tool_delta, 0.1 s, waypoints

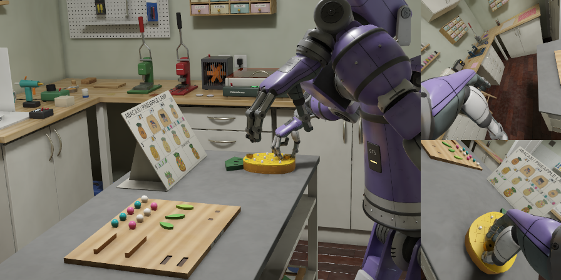R 251 657 2187, 0 100 0, -99 0 -10, 30, tips 15 24 124, 24 69 125, 6 69 125, -10 40 66. L 117 288 1125, 0 100 0, 93 0 37, 96, tips 15 12 123, 21 -106 124, 4 -106 125, -13 -107 122. Base. Camera 1569, -1 26 97, 100 4 0

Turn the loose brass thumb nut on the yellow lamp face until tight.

R500499501500500502501t500500500i500501500m500501500r500500499 L500500500 B500500500
